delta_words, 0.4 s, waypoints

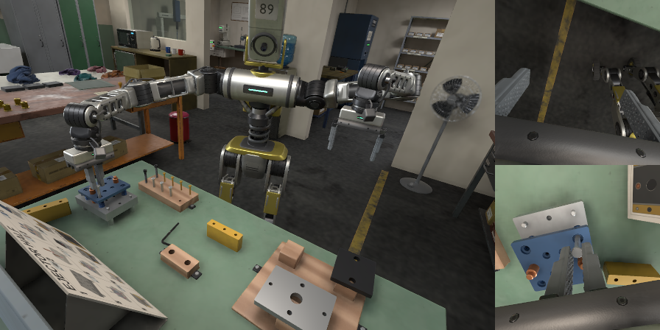R -409 450 649, 0 100 0, -50 0 -87, 12. L 332 298 689, 0 100 0, -88 0 48, 110. Base. Camera 590, 4 47 88, 100 -9 0

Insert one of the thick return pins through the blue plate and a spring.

R down 33 close 12 L right 0 B500500500
